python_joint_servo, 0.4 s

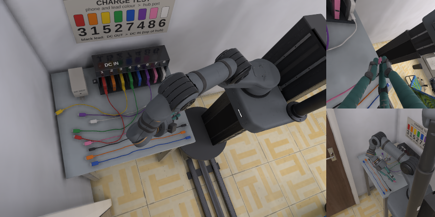R joints 13 -31 67 94 -31 88 -118, 361 -9 82, -74 -33 -58, -53 -24 82, 15. Torso joints 790. Base. Camera 678 267 960, -27 -32 -91, -94 30 17
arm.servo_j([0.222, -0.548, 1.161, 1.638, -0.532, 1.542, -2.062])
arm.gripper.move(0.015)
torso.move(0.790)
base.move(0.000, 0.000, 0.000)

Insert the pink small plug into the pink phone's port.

arm.servo_j([0.210, -0.622, 1.127, 1.727, -0.696, 1.465, -2.091])
arm.gripper.move(0.000)
base.move(0.000, 0.000, -0.001)
